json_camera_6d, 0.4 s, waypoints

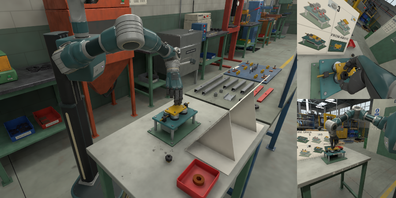R 138 6 898, 1 88 47, 5 47 -88, 37, tips 15 21 125, 24 73 126, 6 72 125, -10 40 61, -21 39 55. Base. Camera 566, -3 -89 -46
{"arm": {"position": [0.138, 0.006, 0.898], "rotation": [0.999, -0.035, 0.038, 0.050, 0.474, -0.879], "gripper": 0.037, "thumb": [0.015, 0.021, 0.125], "index": [0.024, 0.073, 0.126], "middle": [0.006, 0.072, 0.125], "ring": [-0.010, 0.040, 0.061], "little": [-0.021, 0.039, 0.055]}, "base": [0.000, 0.000, 0.000]}

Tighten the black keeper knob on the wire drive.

{"arm": {"position": [0.139, 0.005, 0.898], "rotation": [0.560, -0.403, 0.724, 0.829, 0.252, -0.500], "gripper": 0.037, "thumb": [0.015, 0.021, 0.125], "index": [0.024, 0.073, 0.126], "middle": [0.006, 0.072, 0.125], "ring": [-0.010, 0.040, 0.065], "little": [-0.021, 0.040, 0.059]}, "base": [0.000, 0.000, 0.000]}
